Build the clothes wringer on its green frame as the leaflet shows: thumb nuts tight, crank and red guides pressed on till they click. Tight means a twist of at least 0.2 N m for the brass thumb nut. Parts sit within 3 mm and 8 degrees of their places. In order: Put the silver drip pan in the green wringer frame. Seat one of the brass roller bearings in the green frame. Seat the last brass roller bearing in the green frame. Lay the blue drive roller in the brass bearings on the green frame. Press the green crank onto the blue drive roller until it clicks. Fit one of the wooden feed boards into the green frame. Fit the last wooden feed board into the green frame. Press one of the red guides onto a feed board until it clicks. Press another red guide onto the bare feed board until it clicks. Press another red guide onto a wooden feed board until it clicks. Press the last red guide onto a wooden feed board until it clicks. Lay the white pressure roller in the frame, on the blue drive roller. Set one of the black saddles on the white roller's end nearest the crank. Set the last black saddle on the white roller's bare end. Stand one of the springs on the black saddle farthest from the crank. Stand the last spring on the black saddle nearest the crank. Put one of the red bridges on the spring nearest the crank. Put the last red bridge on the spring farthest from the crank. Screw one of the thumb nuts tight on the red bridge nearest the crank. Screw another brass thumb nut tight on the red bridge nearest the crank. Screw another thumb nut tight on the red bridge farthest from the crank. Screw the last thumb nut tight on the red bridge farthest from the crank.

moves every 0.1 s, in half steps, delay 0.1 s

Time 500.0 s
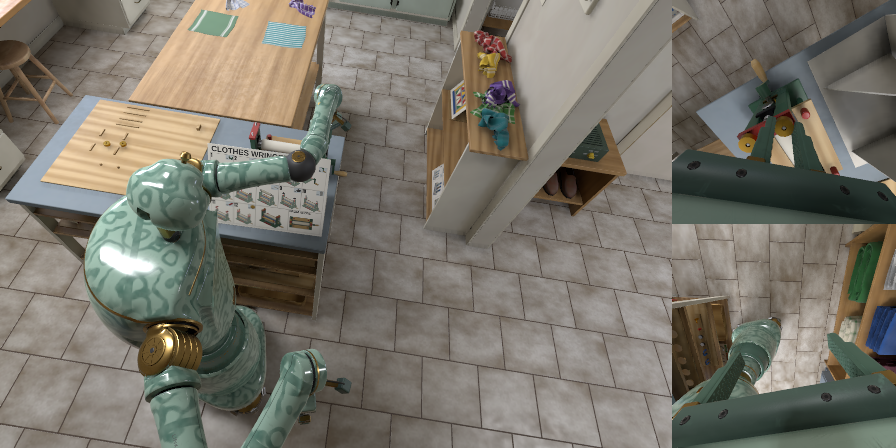C557 R503737293500600501513501401110e462703235 L514755507499600499423499437023e493707439

hold
hold
hold
hold
L498498501500498500517
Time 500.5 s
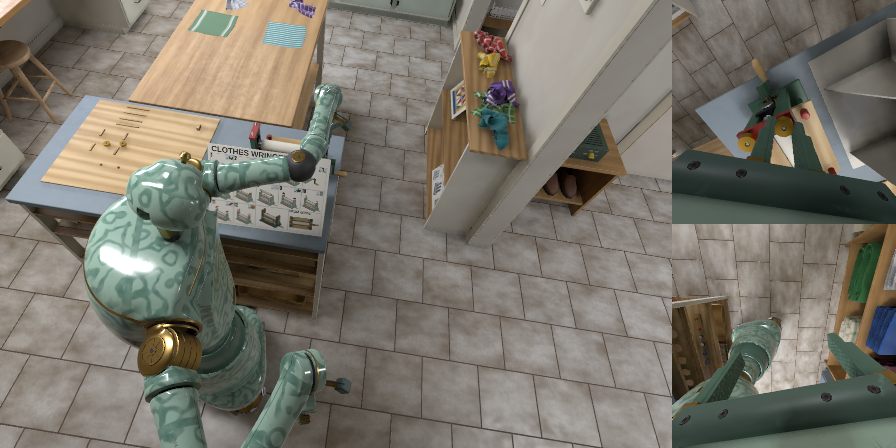C557 R503737293500600501513501401110e462703235 L514755507499600499426499433022e493707439

hold
hold
hold
L497488499500498500500
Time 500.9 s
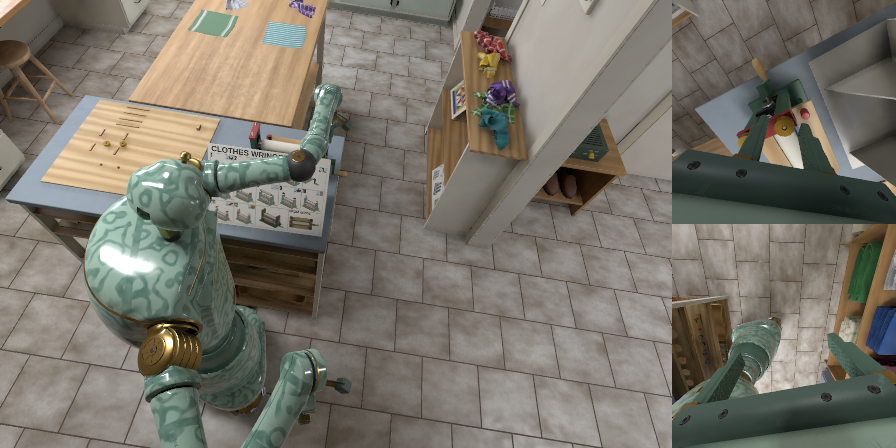C557 R503737293500600501513501401110e462703235 L514755507499600499426499433039e493707439

L491462500500494500500
L470440503500484500500
L429442507500470500500
L396456510500458500500
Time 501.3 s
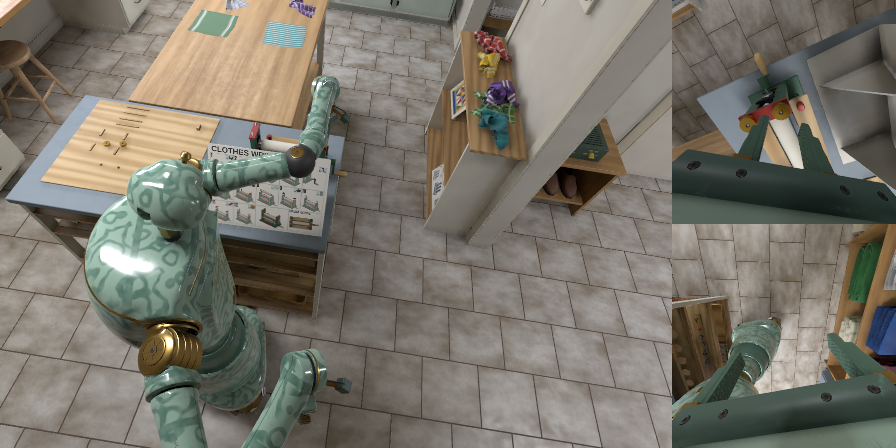C557 R503738293500600501513501401110e462703235 L509746507499600499432499427039e493702439

L378476513500454500500
L371492513500452500500
L369500514500452500500
L369506514499452503500
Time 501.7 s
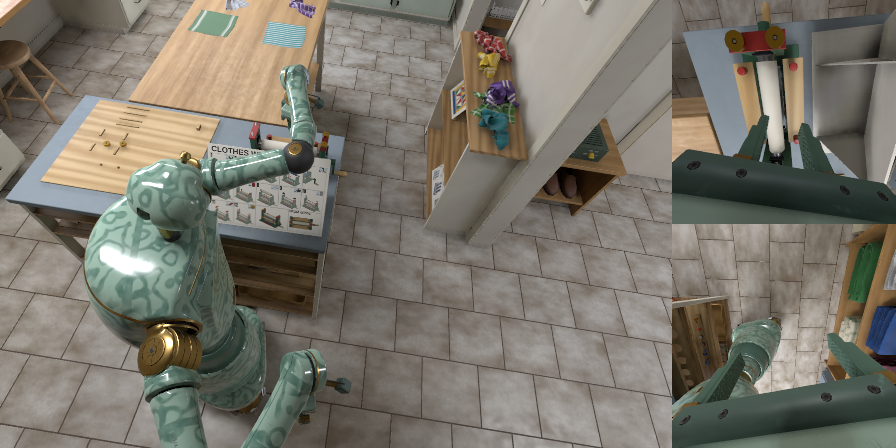C557 R503738293500600501513501401110e462703235 L480742511501600500464500407039e492699441

L371510513499454503500
L372512514501454502500
L372514514501452502500
L369516514499452503500
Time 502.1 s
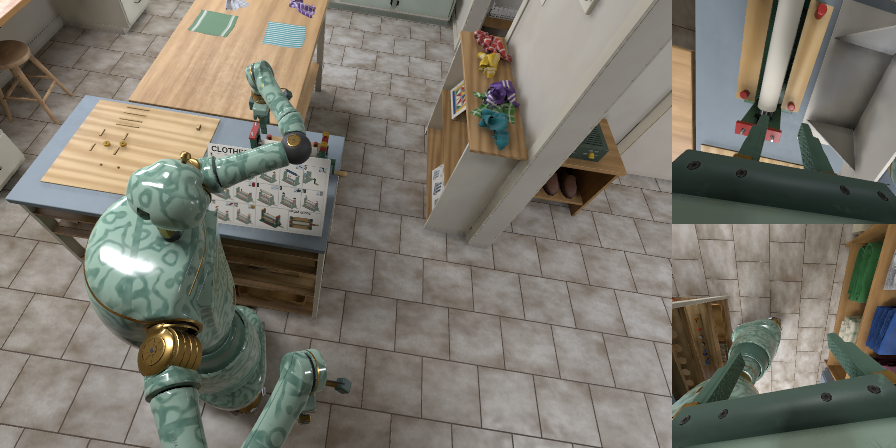C557 R503737293500600501513501401110e462703235 L457744514501600500493500400039e490700449

L369518514499454503500
L372518514501454502500
L372520514501454502500
L372522514501452502500
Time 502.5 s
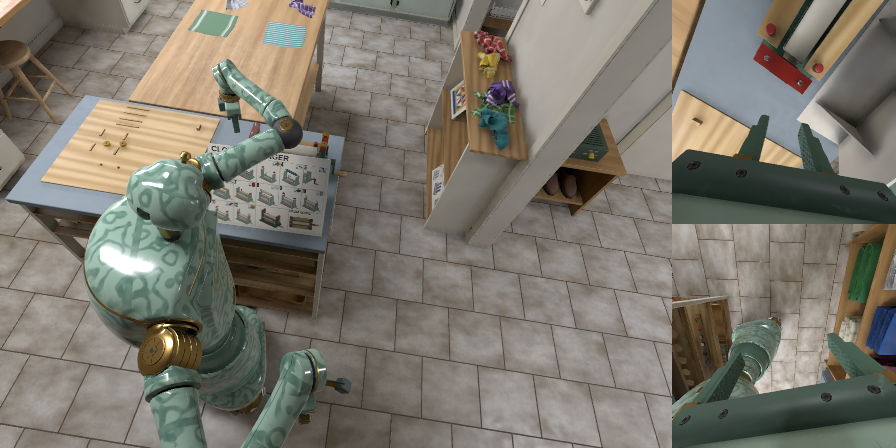C557 R503737293500600501513501401110e462703235 L430747517500600500527500404039e483702466

L372524514501452502500
L373526513501454502500
L373530513501454502500
L374534515501452502500
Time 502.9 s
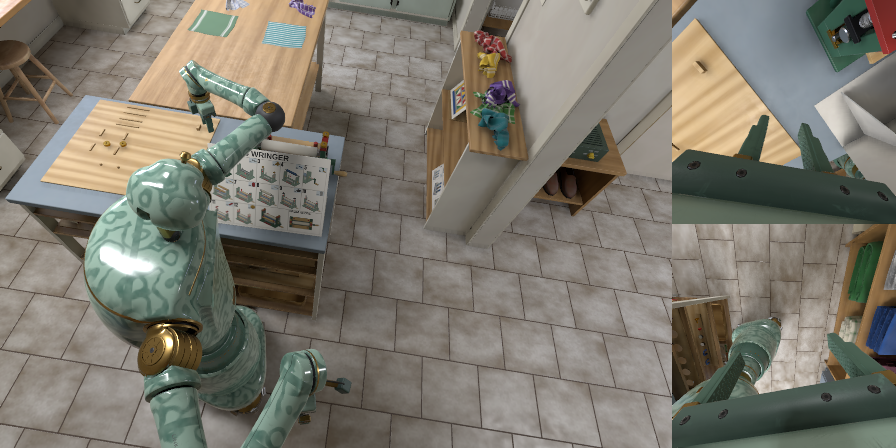C557 R503737293500600501513501401110e462703235 L403753520500600500558499419039e468703484

L374538515501452502500
L376544514501452502500
L379550515501454502500
L385558514501454502500
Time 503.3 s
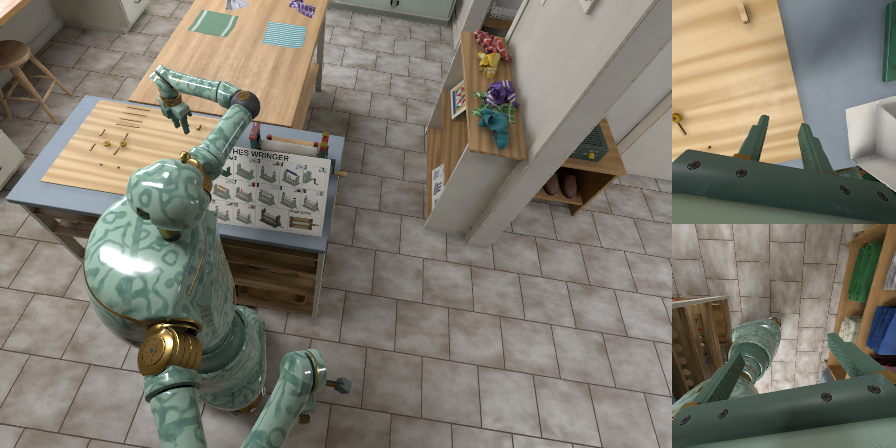C557 R503737293500600501513501401110e462703235 L374763523501600499585499447039e441707500

L393572512501452502500
L408580511502454504500
L436578507502462504500
L463566506502472504500
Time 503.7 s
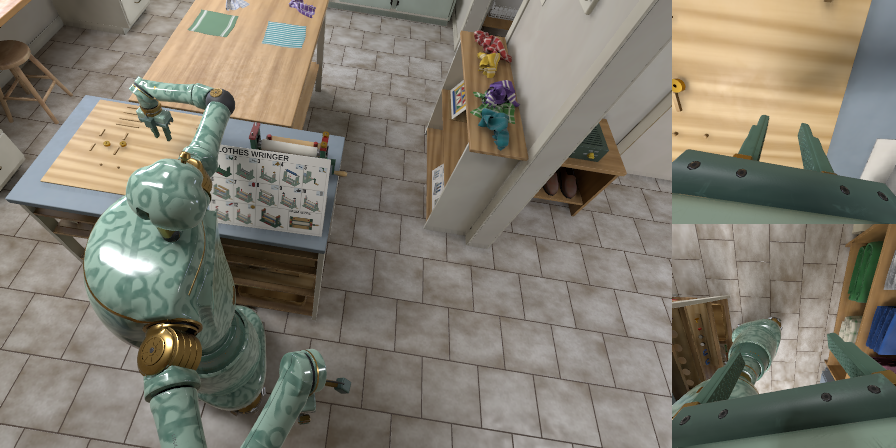C557 R503737293500600501513501401110e462703235 L357777525501600499597499474039e426710504

L481548503501480502500
L490532503501488502500
hold
hold
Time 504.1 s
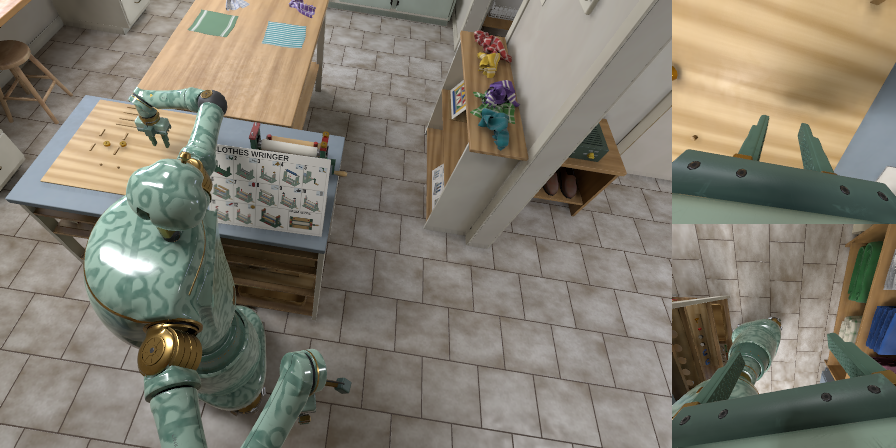C557 R503737293500600501513501401110e462703235 L353786526500600499599500487039e419713504

hold
L500500500 B498500500
B492502500
B482505500
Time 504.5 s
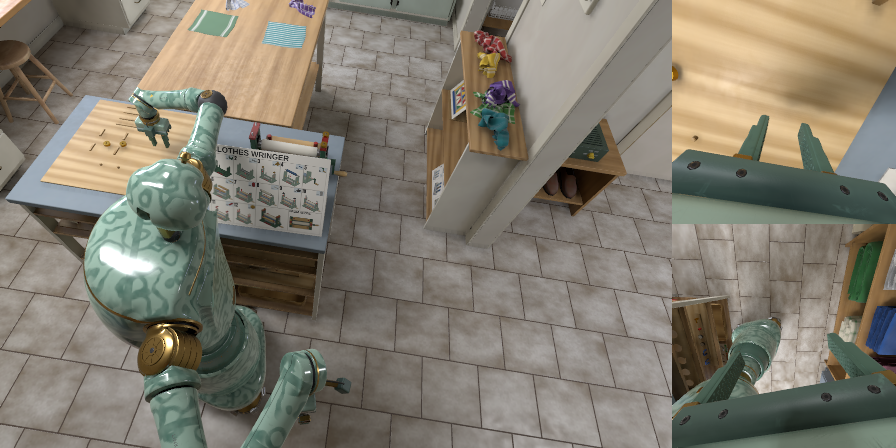C557 R502738293500600501513501401110e462703235 L353786526500600500599500486039e419713504

B471508500
B462511500
B454513499
B448514499
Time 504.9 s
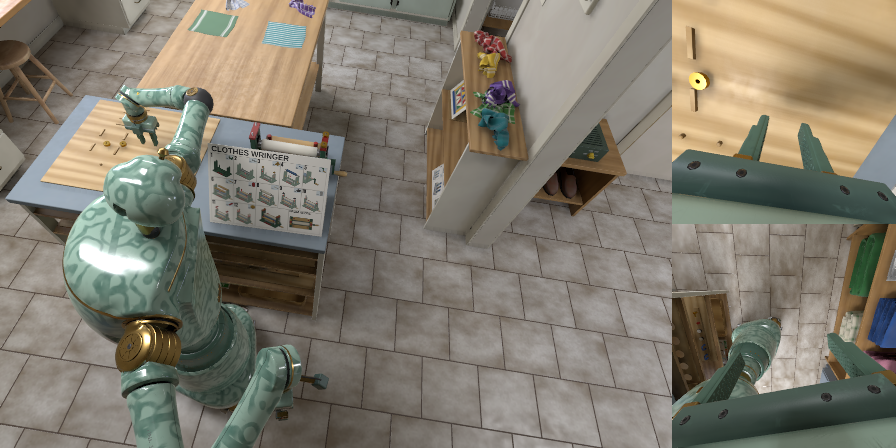C557 R486737296500600501513501401110e445703238 L336786529500600500599500486039e402713507

B444515500
B443515500
B444515499
B447515499
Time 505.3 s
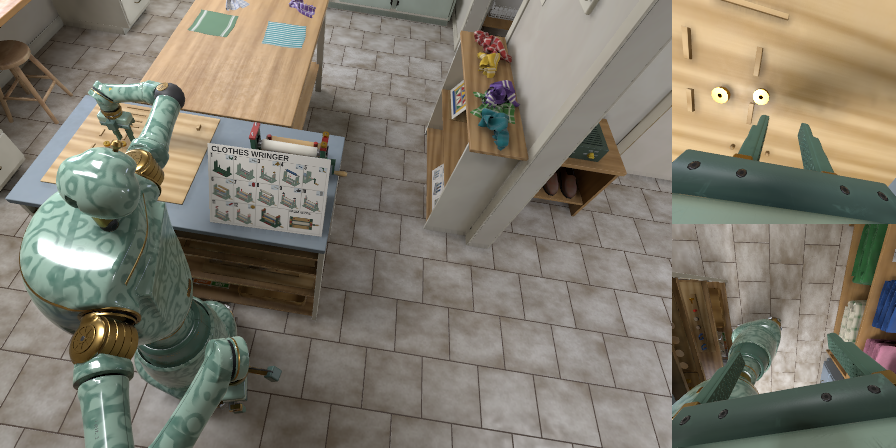C557 R461737299501600501512501401110e421703241 L312786532500600500599500486039e378713510

B452513500
B460511500
B469508500
B480506500
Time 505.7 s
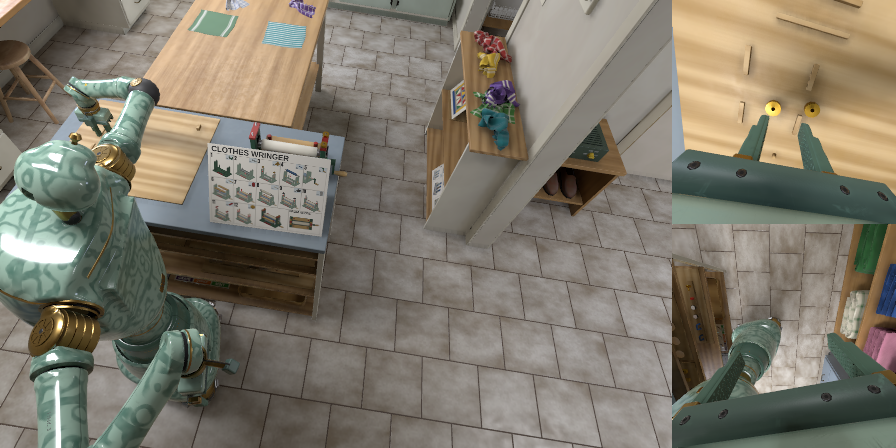C557 R443737302501600501512501401110e403703244 L294786535500600500599500486039e360713513

B491503500
hold
hold
hold
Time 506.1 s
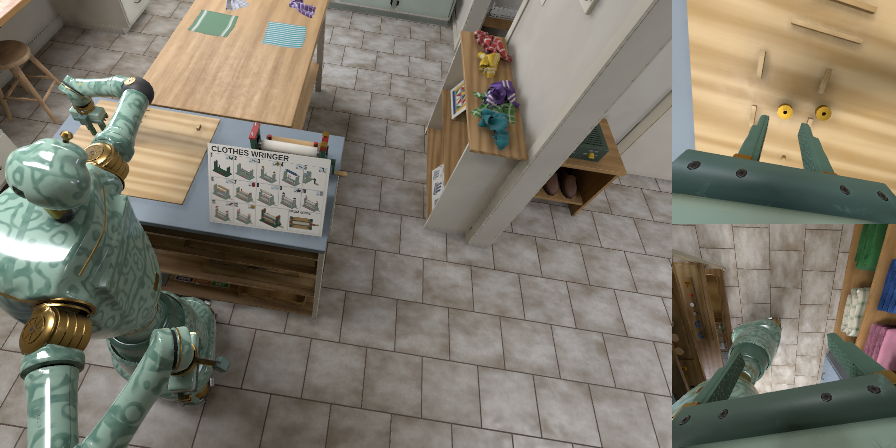C557 R441738302500600501512501401110e400703244 L292786535500600500599500486039e358713513

hold
hold
hold
hold
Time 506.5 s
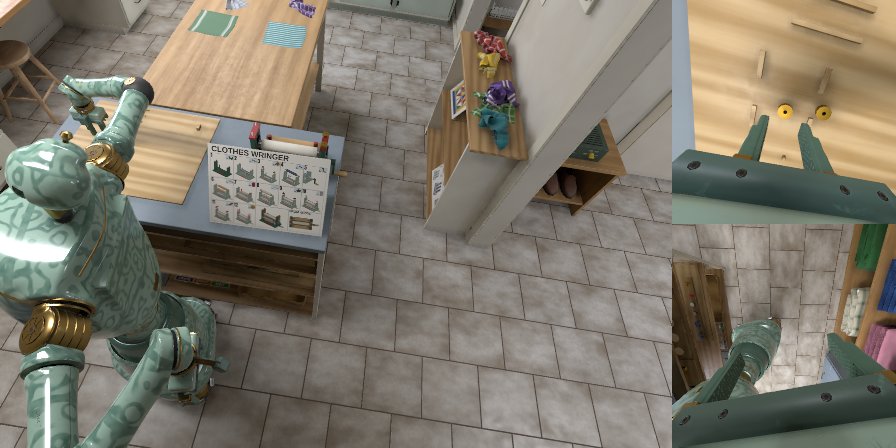C557 R441737302500600501512501401110e400703244 L292786535500600500599500486039e358713513

hold
L500514500
L502528499
L503540501
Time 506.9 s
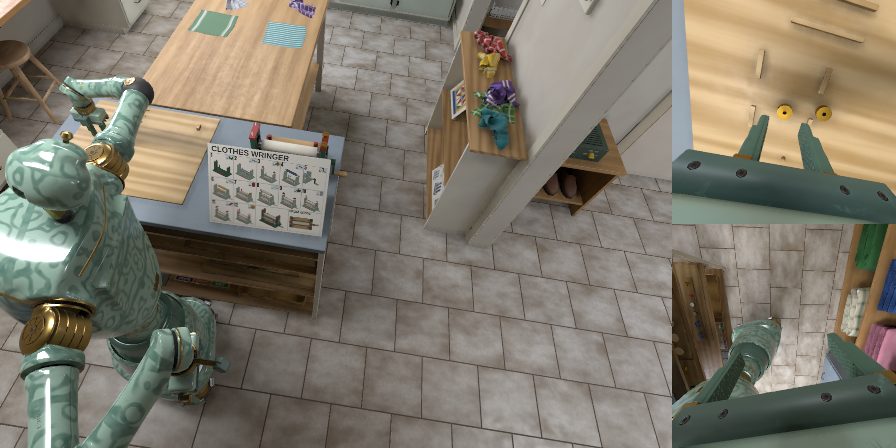C557 R441737302500600501512501401110e401703244 L292788535500600500599500486039e358713513

L500546500
L500542500
L500530500
L500520500
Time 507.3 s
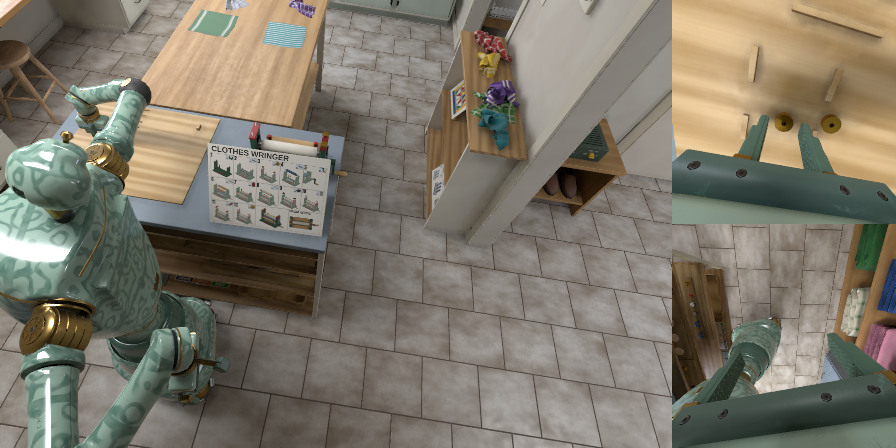C557 R441737302500600501512501401110e401703244 L292798536500600500599500486039e355714513

L499512498
L500506500
hold
hold
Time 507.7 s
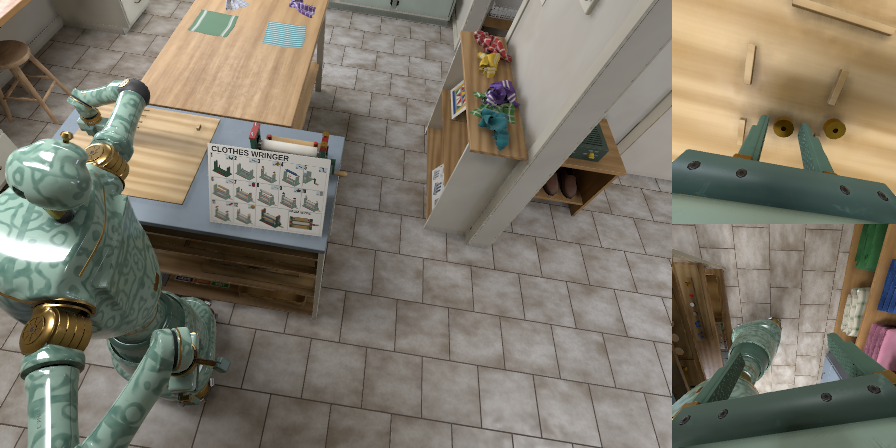C557 R441737302500600501512501401110e401703244 L292800536500600500599500486039e354715513

hold
L499498498500500500460
hold
hold
hold
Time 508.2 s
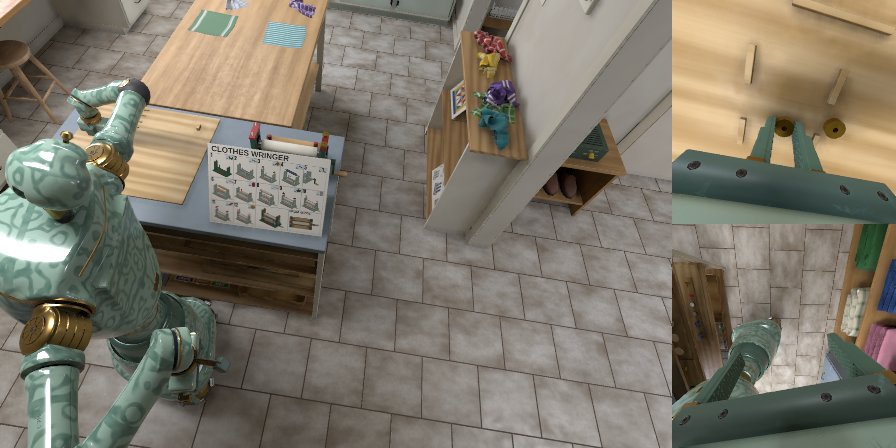C557 R441737302500600501512501401110e401703244 L292799535500600500599500486023e354715513

L503484501
L512458501
L538438500
L578434497
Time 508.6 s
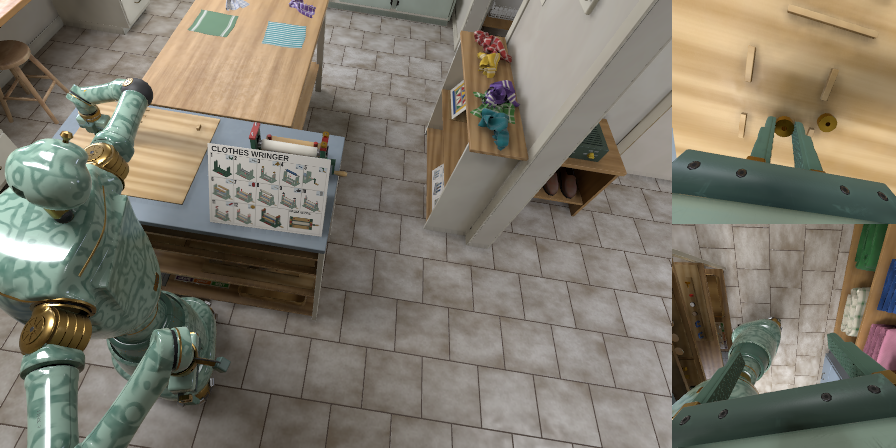C557 R441737302501600501512501401110e401703244 L296792535500600500599500486023e360713513

L607442497
L619448497
L622454498
L622456495
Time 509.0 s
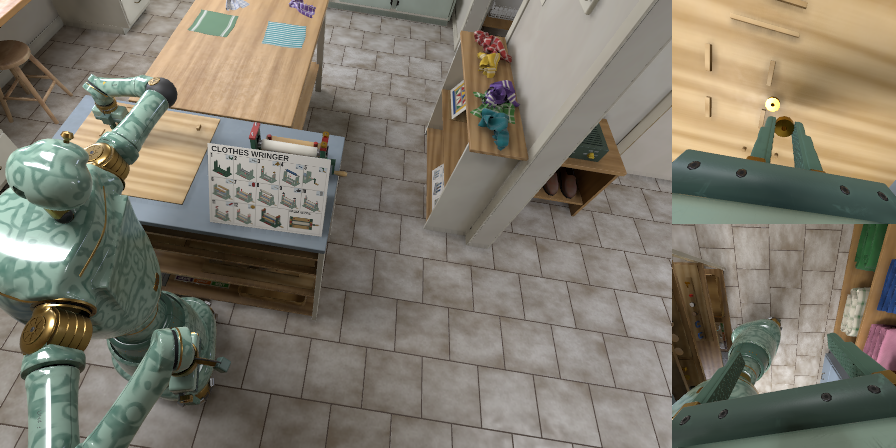C557 R441737302500600501512501401110e401703244 L320781535499600500599501486023e384707507

L622458495
L625460496
L623460497
L623460497
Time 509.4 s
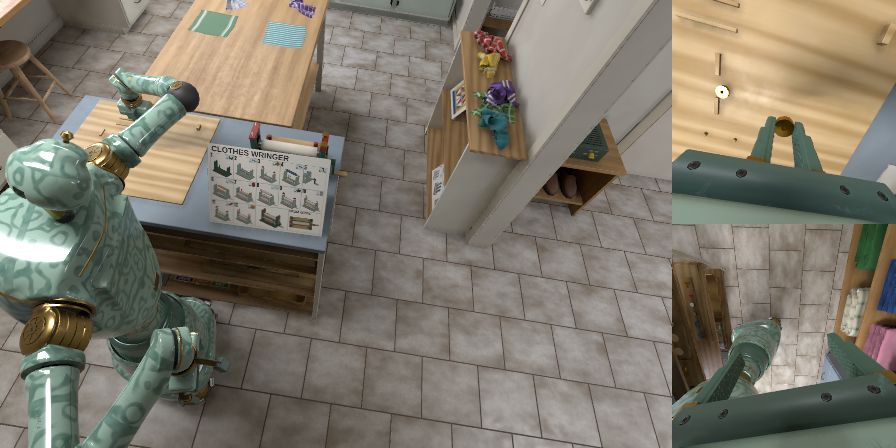C557 R441737302500600501512501401110e401703244 L343773534499600500599501486023e400702498

L624462499
L626462498
L625462496
L625462496
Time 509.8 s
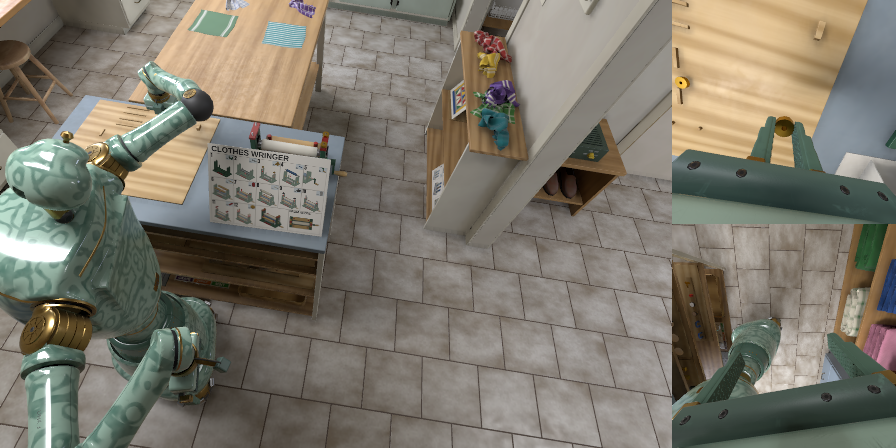C557 R441737302500600501512501401110e401703244 L372764533499600500599501486023e417694478

L624464499
L624464499
L624464499501502497500
L624464499
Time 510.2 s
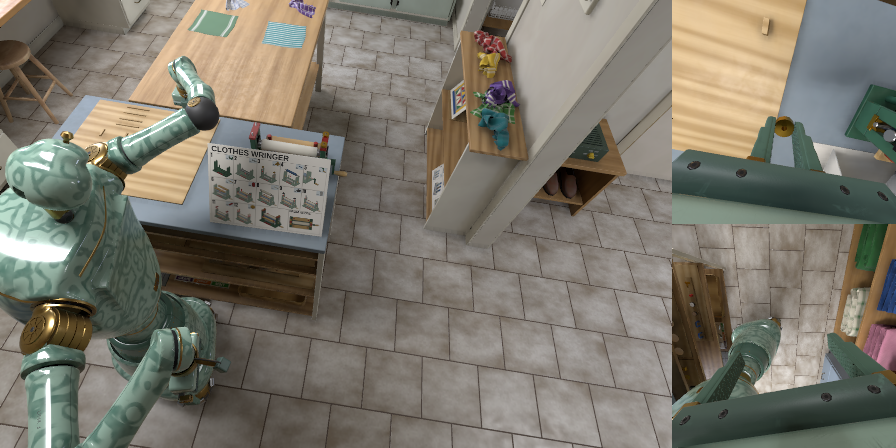C557 R441737302500600501512501401110e401703244 L399756532499600500599501486023e423689465

L626466498
L626468498499500498500
L626470498
L627472500
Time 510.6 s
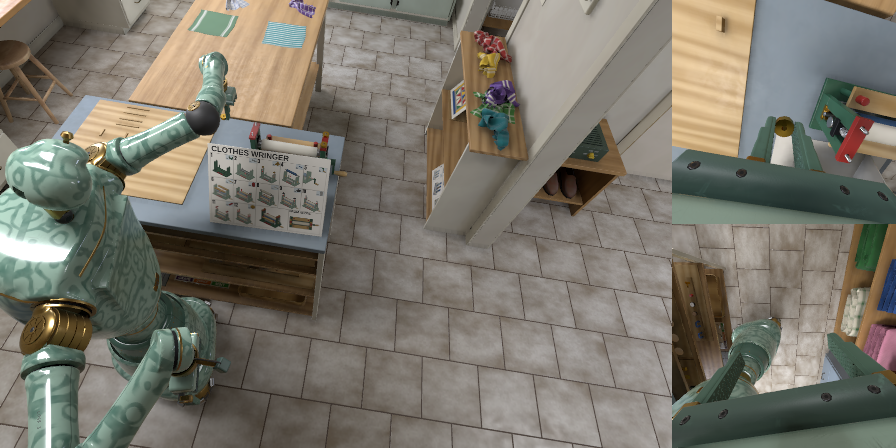C557 R441737302500600501512501401110e401703244 L426749531499600500599501486023e424687460

L615480499
L598490500
L571502500
L541512500
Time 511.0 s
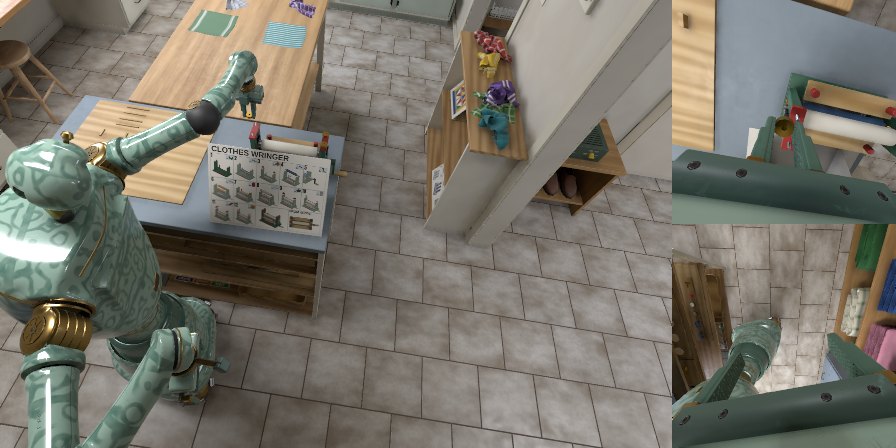C557 R441737302500600501512501401110e401703244 L445746530499600500599501486023e424688461

L517514502
L505506502
hold
hold
hold
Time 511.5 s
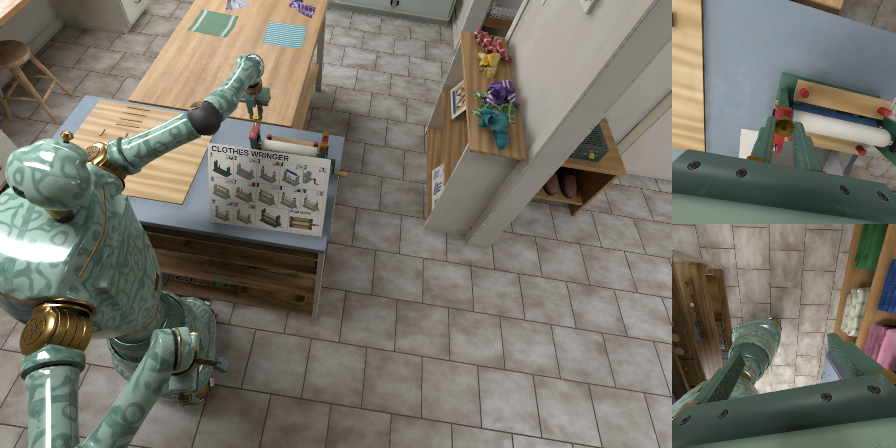C557 R441737302500600501512501401110e401703244 L449749530500600499599500486023e424690463

hold
hold
L497498499
hold
L498498501
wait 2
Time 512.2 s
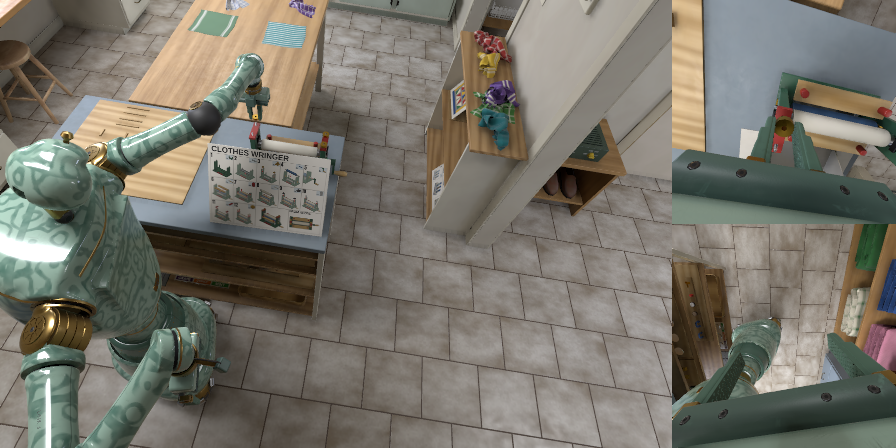C557 R441737302500600501512501401110e401703244 L449748530500600499599500486023e424690463

Le495488503
L499500498e485468506
Le480460513
L497500499e478462514
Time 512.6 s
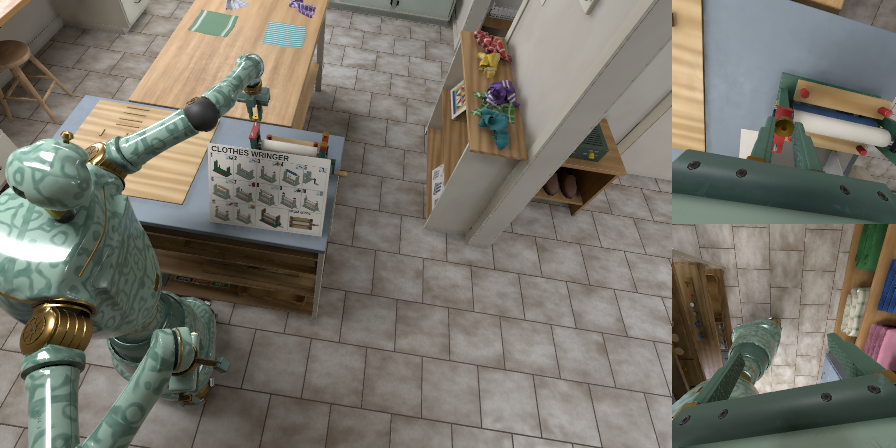C557 R441738302500600501512501401110e401703244 L449749530500600499599500486023e423687464

Le476464515
L499500498e476466518
L501498497500502500500e479474516
Le488486511
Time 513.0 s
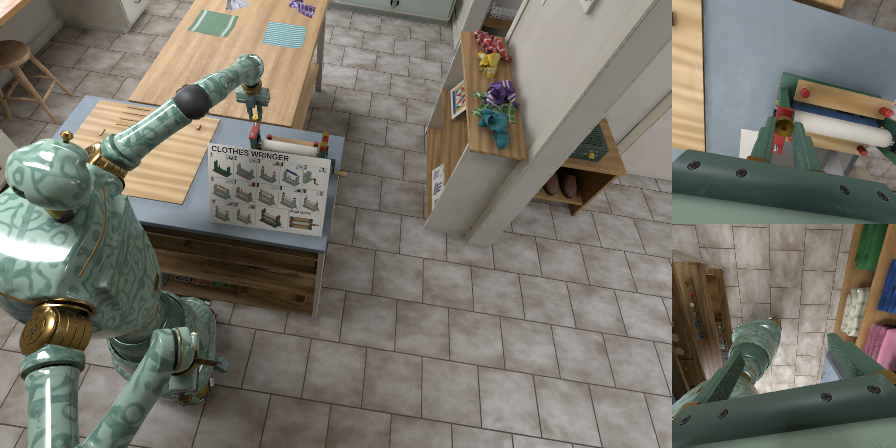C557 R441737302500600501512501401110e401703244 L449749530500600500599500486023e418680467

hold
hold
hold
hold
L496504497500498500500
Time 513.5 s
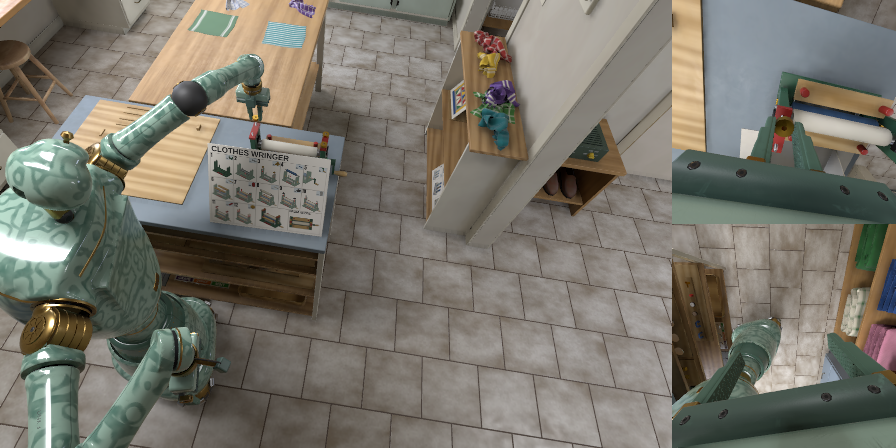C557 R441737302500600501512501401110e401703244 L449748530500600500599500485023e416678468

L495508496
L498506496
L499504498
hold
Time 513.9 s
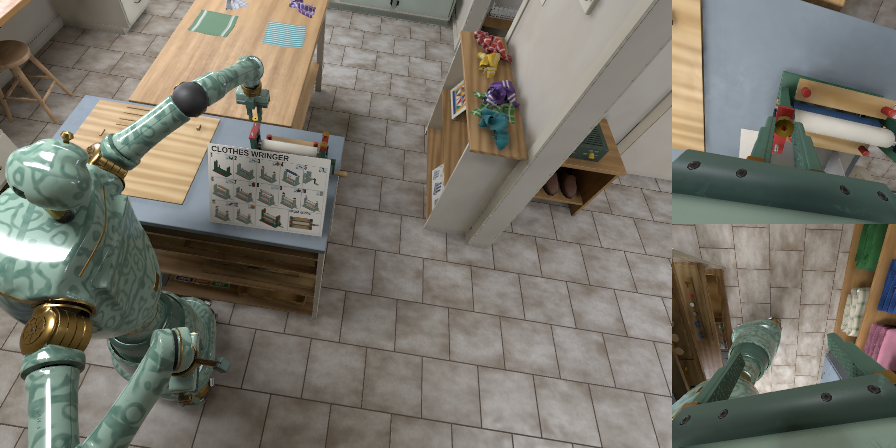C557 R441737302500600501512501401110e401703244 L449750530500600500599500486023e417678467

hold
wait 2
L499500498501498502500
L499504498
L499508498
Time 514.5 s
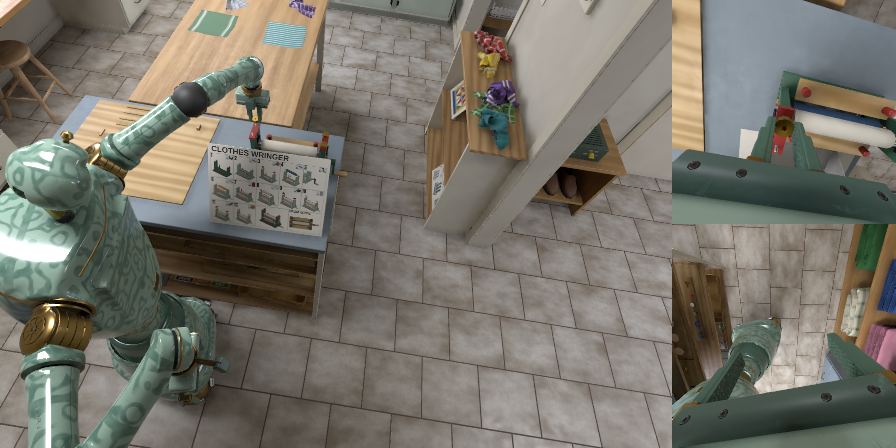C557 R441737302500600501512501401110e401703244 L449750530500600500599500487023e417678467

L497510499
L497510499
L500510500
L500510500
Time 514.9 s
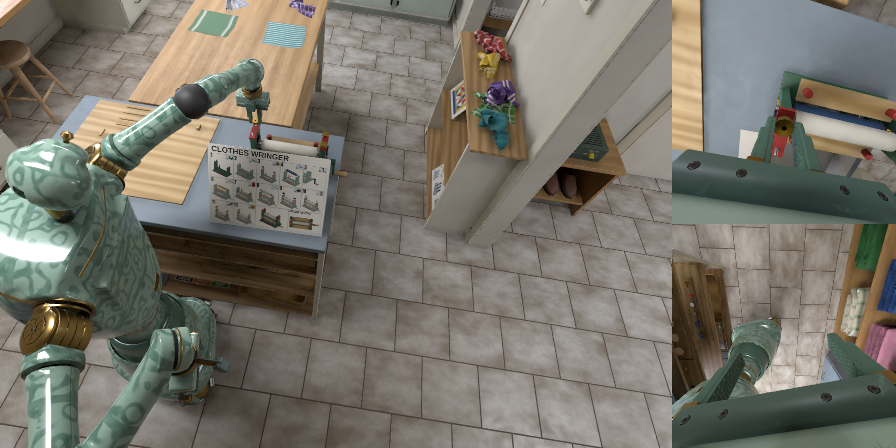C557 R441737302500600501512501401110e401703244 L448753529499600500599501487023e418679467

L498510501
L498510501
L498514501
L500500500
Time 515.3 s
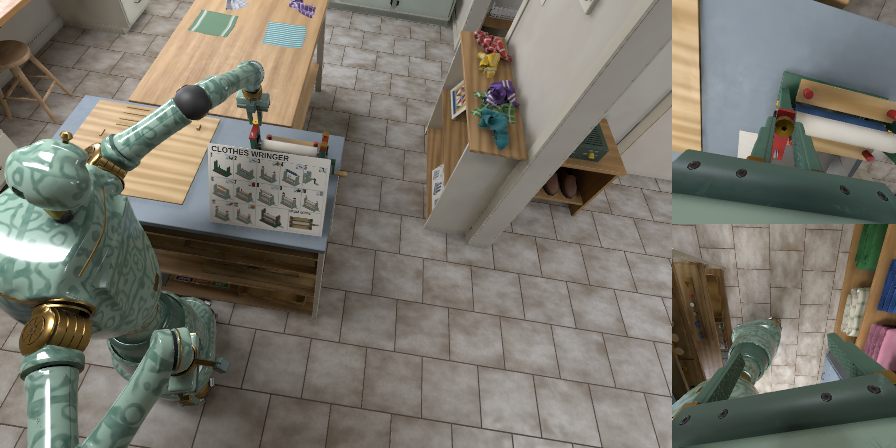C557 R441737302501600501512501401110e401703244 L448753529500600500599500487023e418680467

hold
hold
hold
hold
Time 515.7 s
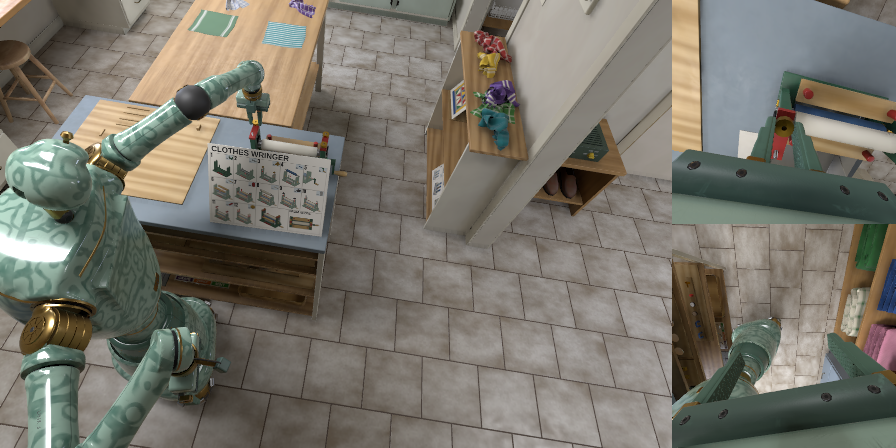C557 R441737302500600501512501401110e401703244 L448753529500600500599500487023e418680467

L500500500500524500500
L500500500500566500500
L500500500499596498500
L500500500499604498500
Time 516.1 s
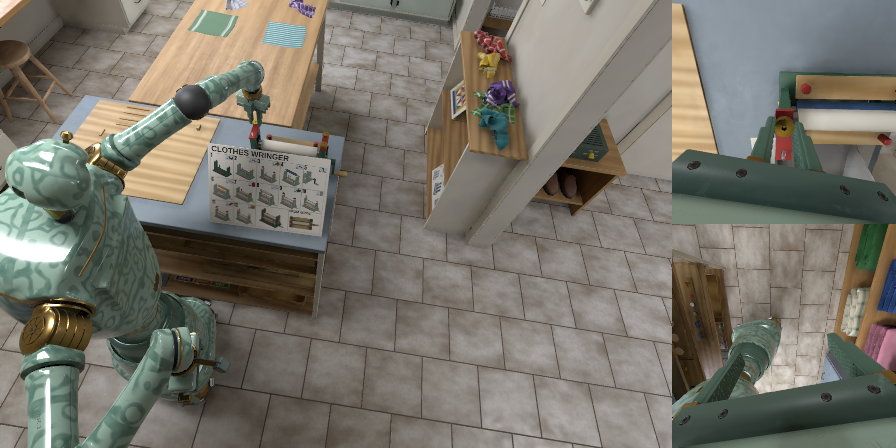C557 R441737302500600501512501401110e401703244 L448753529500600500586500448023e418679467

L500500500500606500500
L500500500498608501500
L502500499498608501500
L502500499500608500500
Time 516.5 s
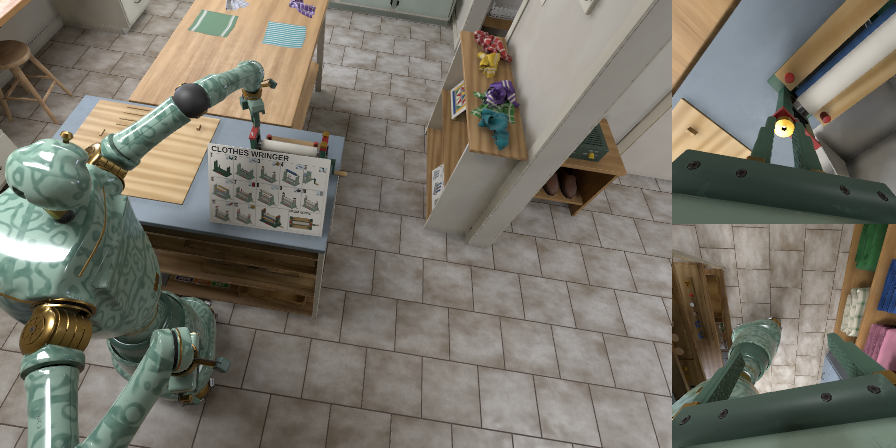C557 R441737302500600501512501401110e401703244 L448753530499600500534501406023e417679467

L502500499500608500500
L502500499498606501500
L502500499498606501500
L502500499499608498500
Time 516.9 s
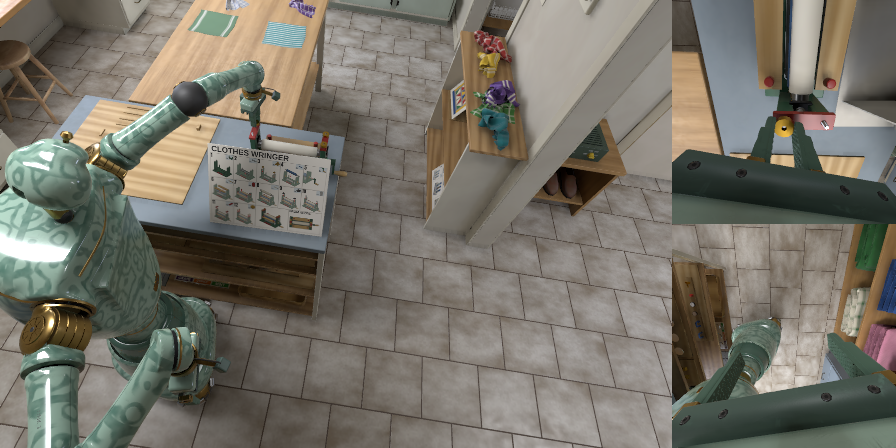C557 R441737302500600501512501401110e401703244 L448753530499600501448501414023e416678468

L501500497497608499500
L501500497498608501500
L501500497500606500500
L501500497500606500500
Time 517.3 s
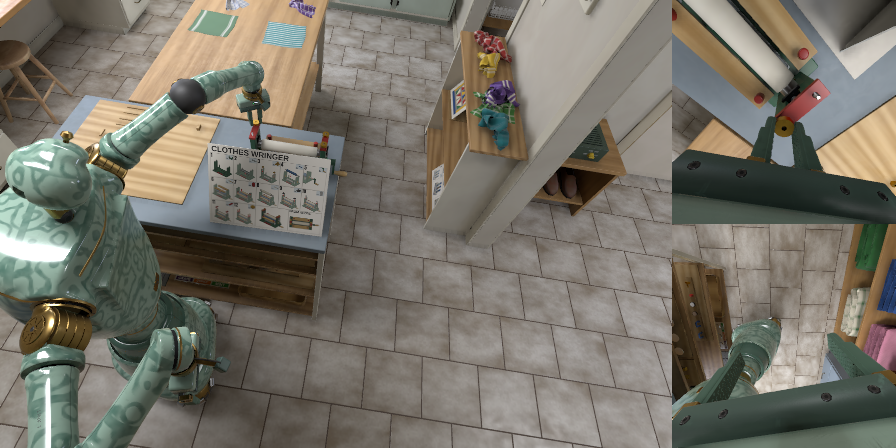C557 R441737302500600501512501401110e401703244 L448753530500600502406500467022e415677469

L501500497498608501500
L501502497498608501500
L501502497500584500500
L501500497500542500500
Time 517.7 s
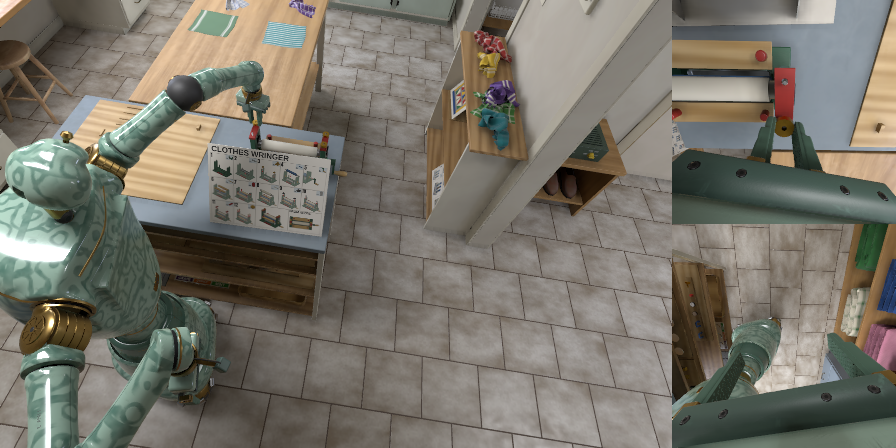C557 R441737302500600501512501401110e401703244 L449753530501600502409500542022e413675470

hold
hold
L499502498497456499517
L499500498499412498500
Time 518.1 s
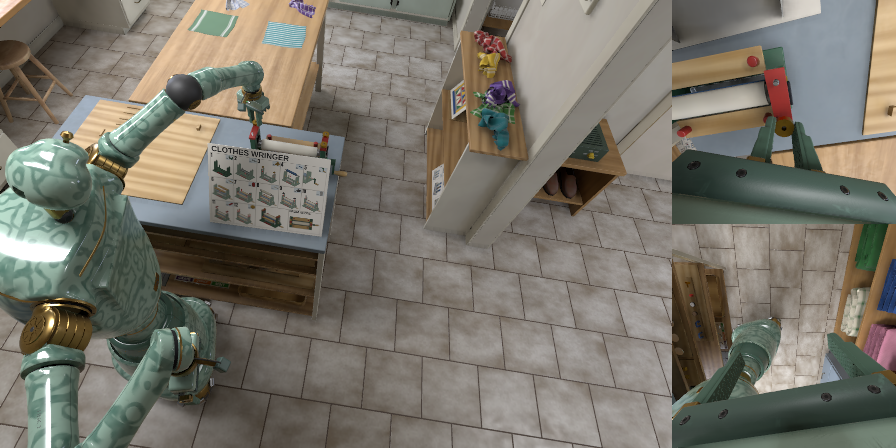C557 R441737302500600501512501401110e401703244 L449754530501600501409500541040e413675470

L497500499500392500500
L497498499500392500500
L498500501499394498500e511510494
L500500500499394498500
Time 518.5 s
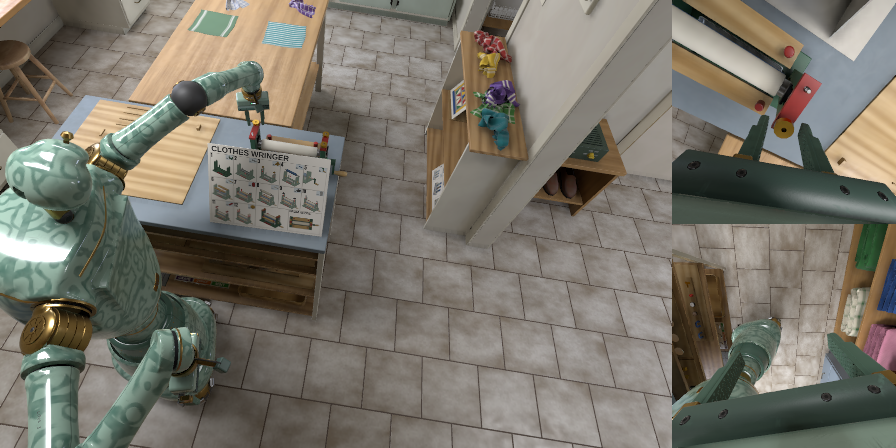C557 R441737302500600501512501401110e401703244 L449754530501600501406502465039e416678467

L500500500500394500500
L500498500500394500500e508508493
L500500500499394498500
L497498499499392498500
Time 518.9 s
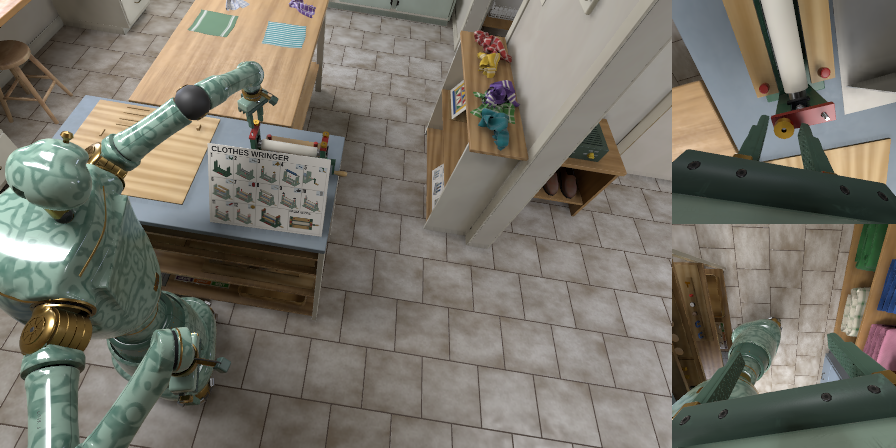C557 R441737302500600501512501401110e401703244 L449754530501600502450502414039e418679466

L497500499500394500500e507508496
L500500500500394500500
L500500500499392498500
L498498501499394498500
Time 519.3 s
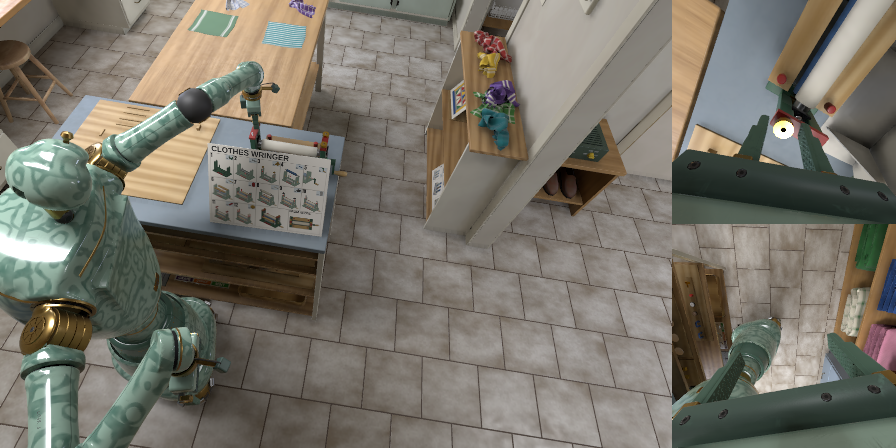C557 R441737302500600501512501401110e401703244 L449754529501600502535501407039e420682465

L498498501499394498500e501502497
L499500498499394498500
L497500499499394498500
L498500501499394498500
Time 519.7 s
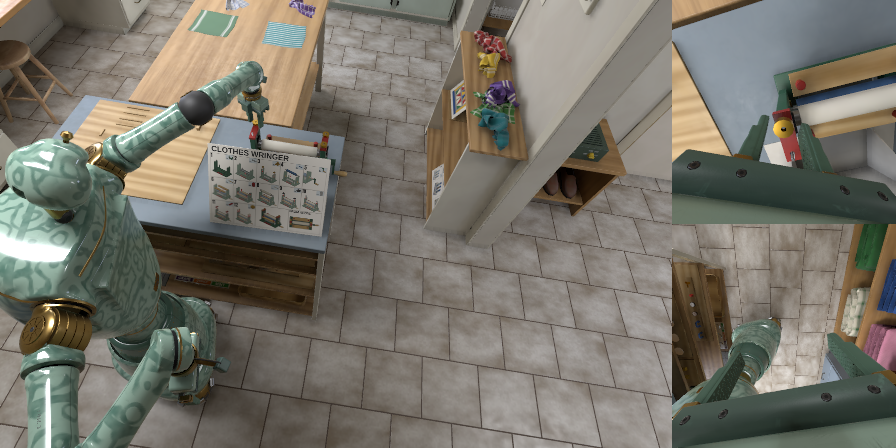C557 R441737302500600501512501401110e401703244 L448754529501600501591500459039e421683464

L500498500499394498500e503504501
L500498500499392498500
L497500499500392500500
L499500498500394500500e504504498
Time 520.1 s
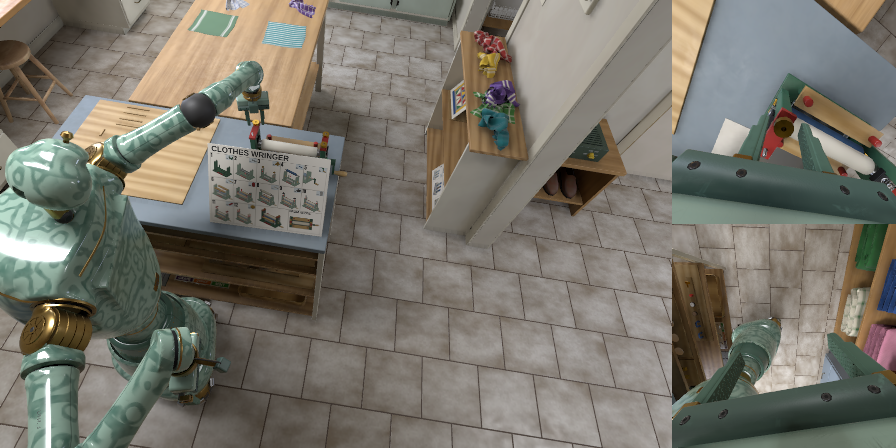C557 R441737302500600501512501401110e401703244 L449754530501600501596499526039e421684463

L500500500499394498500
L498498501499394498500
L498500501499394498500
L500498500499394498500e501502497
